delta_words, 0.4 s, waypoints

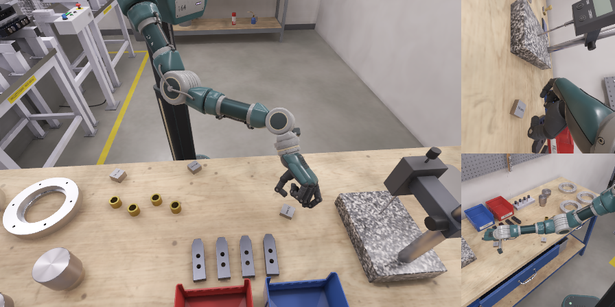R 166 548 346, -28 85 -45, 79 -6 -61, 28, tips 16 18 106, 17 77 107, 6 44 74, -10 41 66, -21 39 59. Camera 1506, 0 72 70, 100 1 0

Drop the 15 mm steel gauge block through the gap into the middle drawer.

R right 1 down 30 tipnear 5 ccw 10 tipleft 6t500500500i500500500m500500499r500500500l500500499
